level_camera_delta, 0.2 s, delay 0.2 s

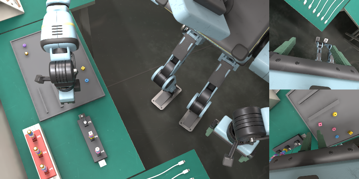R -182 1228 487, 0 100 -1, -13 0 99, 19. L 314 1044 268, 0 100 0, -77 0 64, 110. Base. Camera 2099, 4 92 39, 100 -4 0

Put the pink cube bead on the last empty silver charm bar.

R486531523500504500500 L500500500 B500500500
